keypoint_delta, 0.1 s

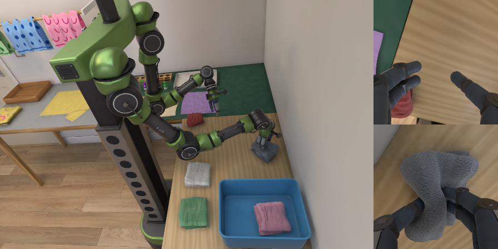R 245 1000 890, 0 100 0, -74 0 -67, 18, tips 0 -18 146, 12 17 146, -12 17 147. L 12 952 1144, 2 100 -7, 24 -7 -97, 42, tips 0 30 145, 12 -29 147, -12 -29 147. Base. Camera 1062, -11 66 74, 99 17 0

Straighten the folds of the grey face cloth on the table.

R505514504498500498504500504t500501500i500499499m500499499 L500500500501500495499500504t500501500i500499500m500500500 B500500500
